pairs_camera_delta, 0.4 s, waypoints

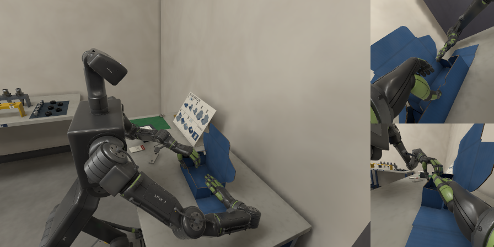R 102 354 923, -72 40 57, -8 -86 50, 28, tips 56 104 74, 26 140 101, 4 153 101, -18 145 97, -39 123 85. L 30 227 1034, 38 89 26, -84 22 50, 57, tips 15 -11 124, 21 -82 125, 4 -83 125, -12 -83 121, -28 -85 109. Base. Camera 1569, 5 -89 -45

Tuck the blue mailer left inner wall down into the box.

R: position x=+2 y=+13 z=+9 rotation rx=+1.2 ry=+2.1 rz=-3.2 thumb thumb_x=+0 thumb_y=+0 thumb_z=+0 index index_x=+1 index_y=+2 index_z=-4 ring ring_x=+0 ring_y=+0 ring_z=+0 little little_x=-4 little_y=-7 little_z=+7 | L: position x=-2 y=+2 z=+0 rotation rx=+0.0 ry=+0.1 rz=-0.1 thumb thumb_x=-2 thumb_y=+0 thumb_z=+0 middle middle_x=+0 middle_y=+0 middle_z=+0 ring ring_x=+0 ring_y=+0 ring_z=+0 | base forward=+0 left=+0 turn_left=+0.0
